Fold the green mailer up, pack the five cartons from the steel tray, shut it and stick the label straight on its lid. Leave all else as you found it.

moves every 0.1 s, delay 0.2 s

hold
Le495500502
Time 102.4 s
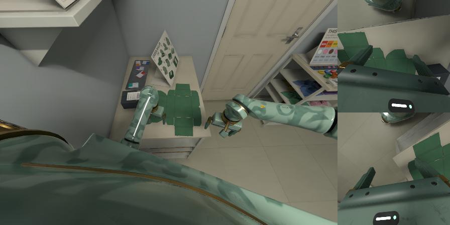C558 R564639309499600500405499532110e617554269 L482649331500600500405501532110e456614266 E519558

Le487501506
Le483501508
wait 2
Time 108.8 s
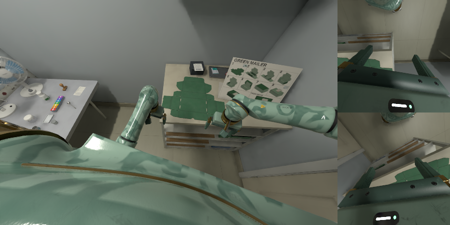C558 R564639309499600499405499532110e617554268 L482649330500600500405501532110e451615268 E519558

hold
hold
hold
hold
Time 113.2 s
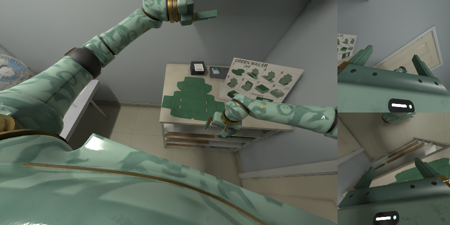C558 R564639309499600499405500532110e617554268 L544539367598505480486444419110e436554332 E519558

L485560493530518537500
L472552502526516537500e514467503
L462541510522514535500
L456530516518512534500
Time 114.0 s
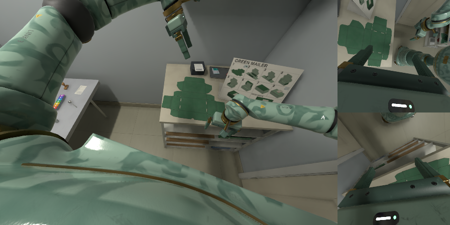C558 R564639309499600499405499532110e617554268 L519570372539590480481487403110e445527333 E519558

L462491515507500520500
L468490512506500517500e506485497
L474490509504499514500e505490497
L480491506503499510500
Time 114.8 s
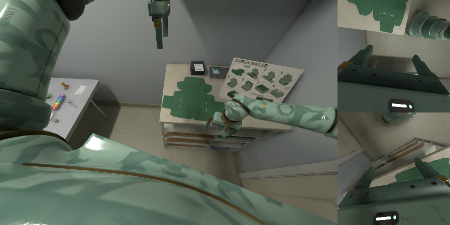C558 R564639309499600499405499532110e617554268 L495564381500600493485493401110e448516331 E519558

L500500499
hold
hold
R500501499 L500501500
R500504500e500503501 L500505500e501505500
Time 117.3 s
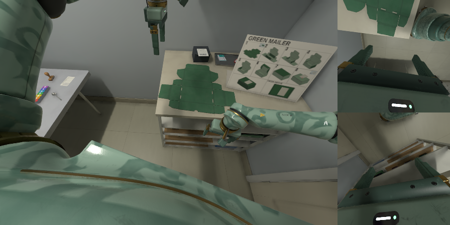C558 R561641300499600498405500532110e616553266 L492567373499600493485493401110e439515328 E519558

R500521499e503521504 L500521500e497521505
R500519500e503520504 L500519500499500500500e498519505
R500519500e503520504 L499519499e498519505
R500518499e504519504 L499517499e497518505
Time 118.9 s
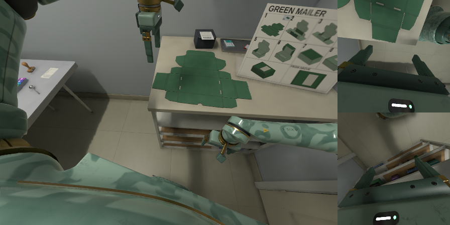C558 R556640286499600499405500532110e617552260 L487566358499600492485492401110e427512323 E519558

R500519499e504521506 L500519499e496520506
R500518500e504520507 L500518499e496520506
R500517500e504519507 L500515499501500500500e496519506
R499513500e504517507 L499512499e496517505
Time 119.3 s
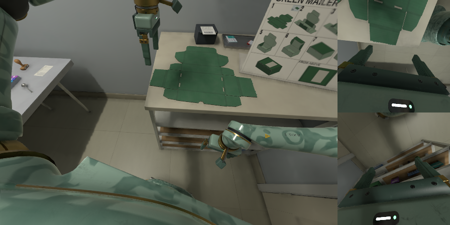C558 R555639282499600499405500532110e617553259 L486565354499600492485492401110e424513322 E519558

R499509500501500500500e504513506 L499508499e497513504
R500506499e502507504 L500505499e499508503
hold
hold
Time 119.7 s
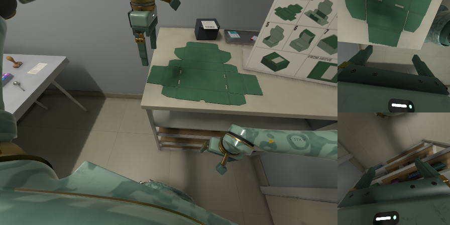C558 R554636278499600499405500532110e617552258 L485562351499600493485493401110e422512319 E519558

hold
hold
hold
E500499
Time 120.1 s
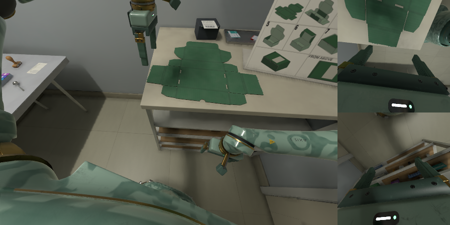C558 R554637278499600499405500532110e617552258 L485562351499600493485493401110e422512320 E519558

E492486
L500500499 E478460
E463431
E454415
E458421
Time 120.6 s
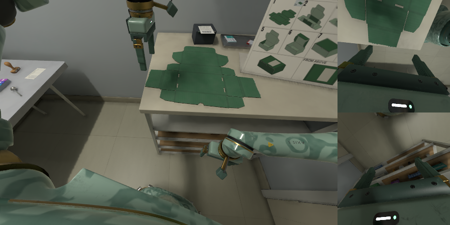C550 R551639280499600499403500525110e615554265 L476564347499600493492493401110e416514312 E515550

E472447
hold
hold
hold
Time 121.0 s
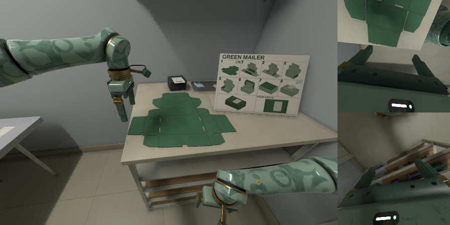C535 R543644284499600499401500511110e609559278 L460569340500600493507493400110e405519296 E506535

hold
hold
hold
R501487500500508500494 L500500499500500500494
R503472501500516500500
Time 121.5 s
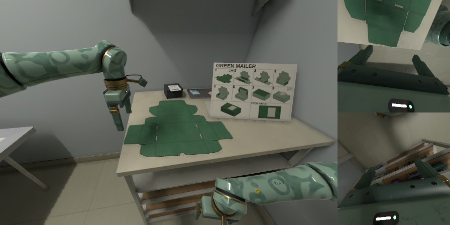C534 R543644284499600499401500512110e609559279 L460570340501600493507493401110e405519296 E506534

R505453503499519499500
R507438505499519499500
R509428507499519499500 L499499500
R510424508499519499500
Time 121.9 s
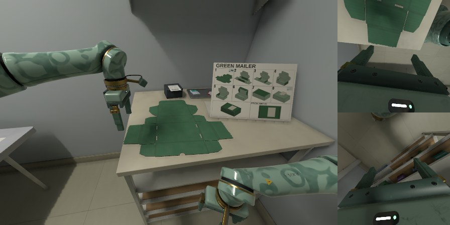C534 R545626286500600499407500536104e614550277 L460570339501600493507493401104e405519296 E506534

R510429509499519499500 L500499499
R510437511499519499500
R511445521498520499500
R513452533498522499500
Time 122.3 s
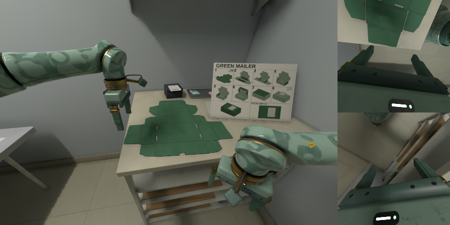C534 R550593291501600498423502563104e619534271 L460570340501600493507493401104e405519296 E506534

R515460545499523499500
R516467553500523499500
R515480557500521499500
R513493560499519498500
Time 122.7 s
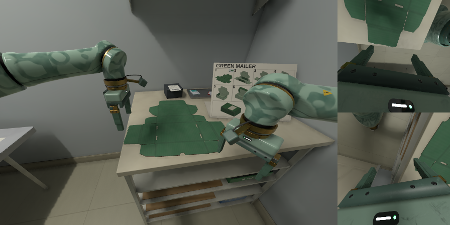C534 R556577311500600495448504585104e616525271 L460570340500600493507493401104e405519296 E506534

R512503567500517498500
R510509572501515498500
R508511568501513499500
R507510561501512499500
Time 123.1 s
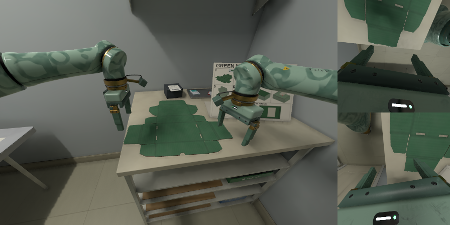C534 R560578336501600493468507594104e603525282 L460570339500600493507493401104e405519296 E506534

R506509552501512498500 L501509509
R504508542502513498500 L504527527
R503507529502512498500 L506535536
R502504514501507499500 L505528528
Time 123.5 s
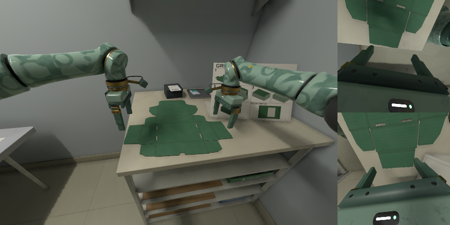C534 R562582359500600492486508599104e581530293 L460575345501600493507493401104e408522298 E506534

L503516516501501500500
L501506506
R500499500501500499500
hold
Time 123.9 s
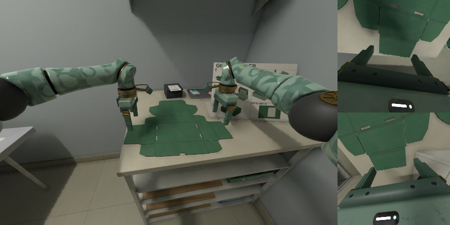C534 R562583362500600493493507599104e574532295 L462583353500600492506492400104e414527302 E506534

hold
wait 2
R501499499 L501498499
hold
R500499499
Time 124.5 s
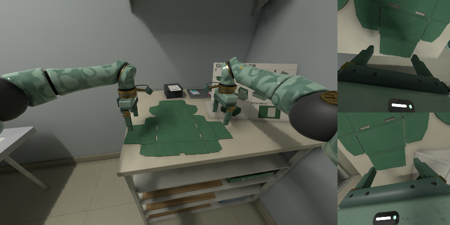C534 R563583362501600493493507599104e575532295 L462583353500600493507493400104e414527302 E506534

hold
hold
R501518497 L499517500
R502535495500499500500 L498534500500499500500
R502535494 L498534498
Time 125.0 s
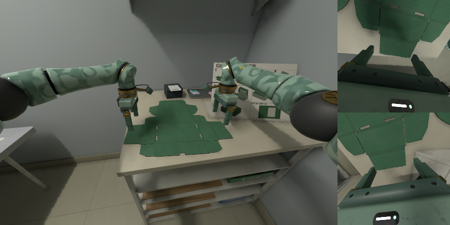C534 R563583362501600493493507600104e577533294 L462584353501600493507493400104e414528303 E506534

R501522493 L499522495
R500509491 L500510492
R500503490 L501503490
R500503486499499500500 L501502482499499500500
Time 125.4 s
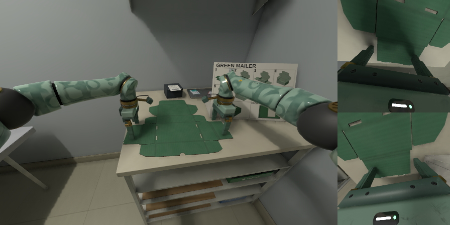C534 R563596360501600494492506599104e584537293 L461596352500600493507493401104e412534303 E506534

R500503480498497500500 L501502472498497500500
R500503475498496500500 L500502464498497500500
R499502473497497500500 L500502462498497500500
R498502473497497500500 L501501462497497500500
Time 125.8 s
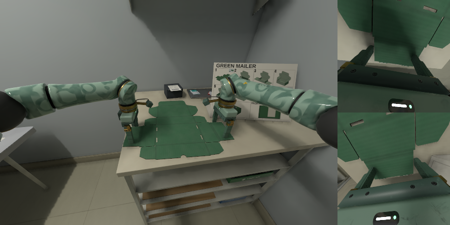C534 R563596354501600496490504599105e593536290 L462596345500600495510495401105e406534300 E506534

R499502476497497500500 L501501465497497500500
R499502483497497500500 L500501476
R500502490 L500501488497499500500
R500502495497499500500
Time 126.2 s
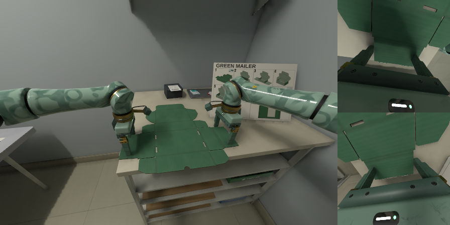C534 R563596345501600496486504599105e601535286 L462596331500600495514495401105e400534296 E506534

hold
hold
R497491490499499500505 L504490502500500496500
R492480482502499500500 L512480509501500490500
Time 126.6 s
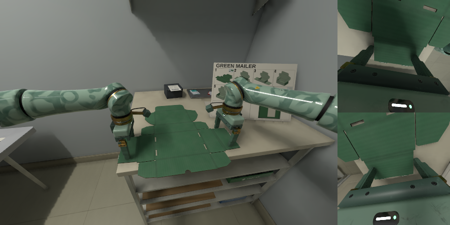C534 R563596344501600496485504599105e601535285 L462596330500600495514495401105e399534296 E506534

R483478472508500501500e522494484 L532482521504499479500
R473485463513500502500 L552494531507499470500
R464491456515500503500 L563500536508499465500
R458493452515500503500 L563501534508499465500
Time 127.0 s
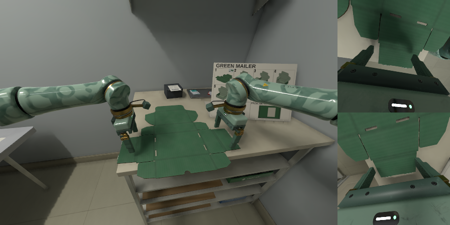C534 R558589335500600504485496599110e609533280 L472591336522598499514496401104e400539297 E506534

R462496459512500503500 L542506522507499473500
R470501471509499502500 L519511509505499483500
R477508481507499501500 L505512503
R483514489505500501500 L501511500501499497500
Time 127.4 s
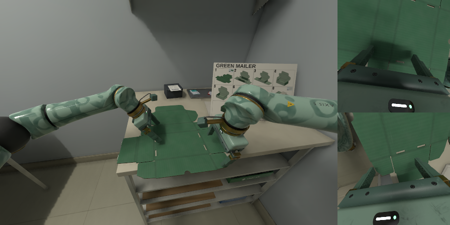C534 R541587316496596526485473595110e612533278 L493593348561578509514500401104e403553298 E506534

R491519499 L501508500
R496521508
R498513513
R499502513
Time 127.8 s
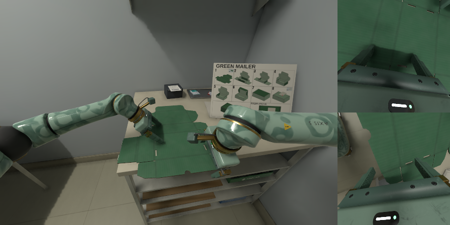C534 R537594315496595531485469594110e609538281 L493595348564576509515499401104e402555298 E506534

R499492510
R499486507
R498482509500500500500
R498480511499500501500
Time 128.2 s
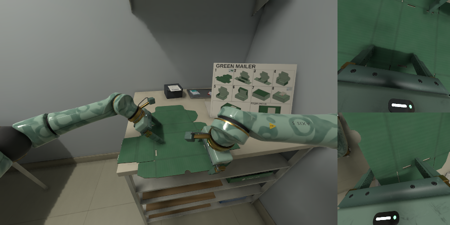C534 R536594319496595530485470594110e607537282 L493595348564576510515499401103e402555298 E506534

R497479515496500503500
R496480519494501505500
R495482523491501507500
R495485527489500508500
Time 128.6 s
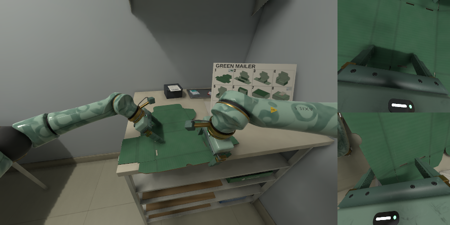C534 R536586323494597525484474595110e606533283 L493595349564576510516499401103e402555298 E506534

R495494530489500510500
R495502530490500510500
R496509528494500509500
R497514525498500508500
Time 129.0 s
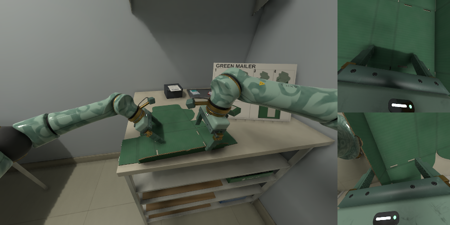C534 R534582334482598508486489598110e600535287 L494595349564576510516499401103e402555298 E506534

R498514519
R499512512
R500508506
hold
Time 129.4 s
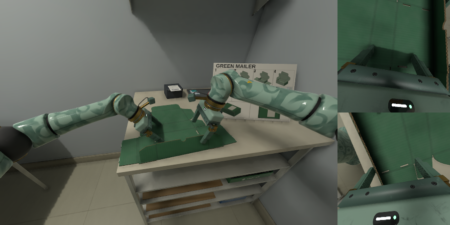C534 R532587343473596503487493599110e596539289 L494595349565576510516499401103e402555298 E506534

hold
R500500500
R501494496502500497500
R501488491503500494500
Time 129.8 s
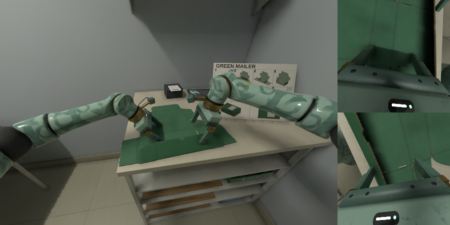C534 R532588344473596503487493599110e596539289 L494595349565576510516499401103e402555298 E506534

R502484483503500493500
R502487475502500491500
R500500464500500489500
R497514457498499489500
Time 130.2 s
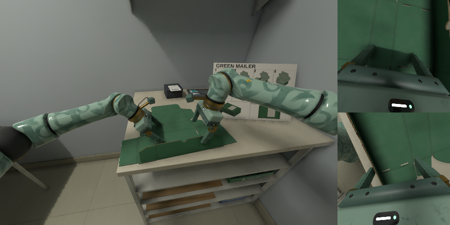C534 R533583338482598506486491599110e598533287 L494595349564576510516499401103e402555298 E506534

R497523462496499491500
R497526472495500493500
R499522484496500495500
R500515493497500497500
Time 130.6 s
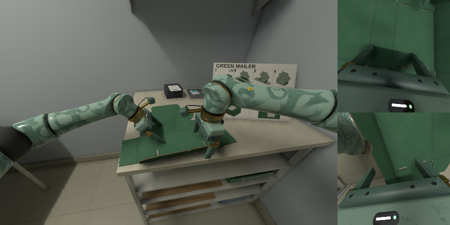C534 R532589323496600504484496599110e598534287 L494595349564576510516499401103e402555298 E506534

R500507497
R500502499
hold
hold
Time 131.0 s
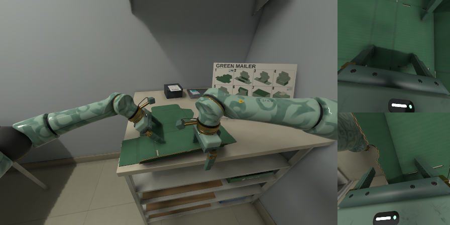C534 R532595319500600500484500599110e597535288 L494595349564576510516499401103e402555298 E506534

hold
hold
hold
R500500501
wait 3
R500500500500500500460
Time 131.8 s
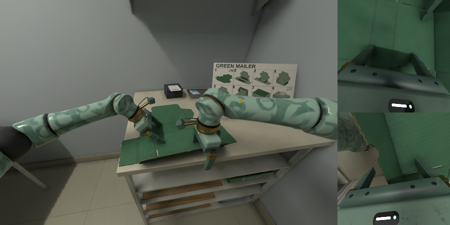C534 R532595320500600500484500599110e597535288 L494595349564576510516499401103e402555298 E506534

R500500500500500500460
R500500500500500500460
R500500500500500500460
R500500500500500500460
R500500500500500500460
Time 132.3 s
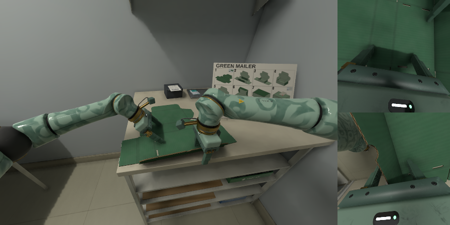C534 R532595320500600500484500599052e597535288 L494595349564576510516499401103e402555298 E506534

R500500499500500500470
hold
hold
hold
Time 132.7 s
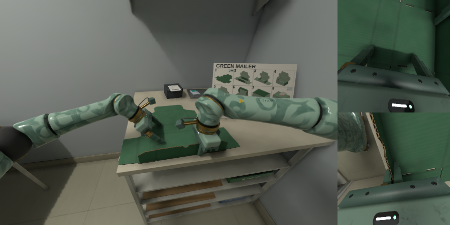C534 R532595320499600501484499599003e597535288 L494595348565576509515499401104e402556298 E506534

L496500494501499501500
L492488483502496497500
L486473477501493494500
L479463479498492493500
R501501500500499500500 L467461488494491492500
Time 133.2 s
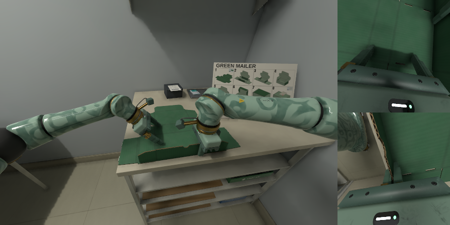C534 R532594320500600501484499599003e597535288 L491589342568572514521499402104e395555293 E506534

R502500503500497500500 L451463498490489492500
R503498504499496500500 L449472507484488490500
R503494504499495500500 L462484514476487487500
R501485503500499500500 L478493528468486484500
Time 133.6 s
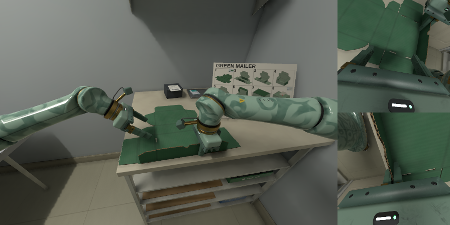C534 R532594321500600501481499598002e597534288 L475575340573567516534486407104e382551281 E506534

R496471501500506500500 L492497547463486482500
R492459499500511500500 L500500556461486482500
R489450498500512500500 L504502553460486482500
R489453497500510500500 L506506543460486482500
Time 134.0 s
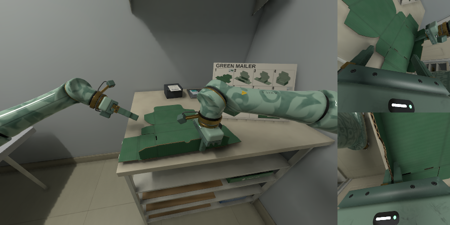C534 R532585322500600500485500599003e595528287 L467572355585552503541437434104e392554291 E506534

R493469497500508500500 L506517530461486484500
R497486499500506500500 L504522517468488489500
L502514508482493495500
R500498499 L501503502
